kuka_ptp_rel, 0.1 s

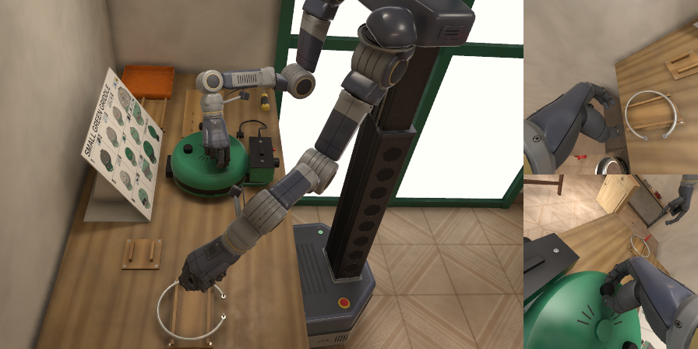R joints -34 20 20 77 30 -90 -80, 414 28 122, 0 0 -100, -10 100 0, 20, tips 13 29 124, 24 64 126, 6 63 125, -10 43 56, -22 42 51. L joints 32 33 18 77 14 -80 -39, 501 504 208, 0 0 -100, -99 -16 0, 42, tips 15 -18 124, 23 -75 126, 6 -75 125, -10 -40 66, -21 -39 60. Torso joints 746. Base. Camera 548 1085 1092, -18 -70 -69, -98 17 8

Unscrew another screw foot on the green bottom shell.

R: PTP_REL {A1 1.99, A2 4.21, A3 -2.93, A4 -6.23, A5 -0.48, A6 -4.48, A7 -9.45}
R: GRIP(5.1)
R: SET_index({index_x -0.1, index_y -0.2, index_z -1.0})
R: SET_middle({middle_x 0.0, middle_y -0.1, middle_z -1.0})
L: GRIP(42.0)
